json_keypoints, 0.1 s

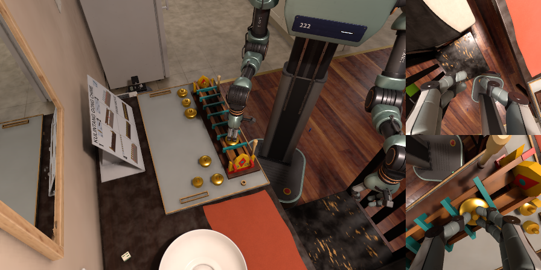R 326 -241 868, 4 0 -100, 99 12 4, 8, tips 0 -13 145, 12 12 146, -12 11 147. L 523 260 967, -1 1 -100, 8 -100 -1, 24, tips 0 21 145, 12 -20 147, -12 -20 146. Base. Camera 1083 -114 1800, -60 -21 -77, -33 94 0
{"right": {"points": [321.1, -240.7, 988.1, 311.8, -243.0, 867.6, 339.2, -239.7, 868.7], "thumb": [0.0, -12.9, 145.5], "index": [11.5, 12.1, 146.4], "middle": [-11.5, 11.5, 147.1]}, "left": {"points": [523.7, 258.3, 1087.0, 524.7, 238.2, 966.7, 521.0, 281.5, 967.3], "thumb": [0.0, 21.0, 145.3], "index": [11.5, -19.6, 146.6], "middle": [-11.5, -19.7, 146.4]}, "base": [0.0, 0.0, 0.000]}

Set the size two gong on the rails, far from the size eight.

{"right": {"points": [321.1, -241.1, 990.8, 307.8, -243.7, 870.2, 343.3, -239.5, 871.5], "thumb": [0.0, -18.5, 145.5], "index": [11.5, 18.2, 146.4], "middle": [-11.5, 17.5, 147.1]}, "left": {"points": [523.9, 258.3, 1087.0, 524.9, 237.8, 966.7, 521.2, 281.8, 967.3], "thumb": [0.0, 21.2, 145.7], "index": [11.5, -20.3, 146.2], "middle": [-11.5, -19.4, 146.6]}, "base": [-0.2, 0.0, 0.000]}
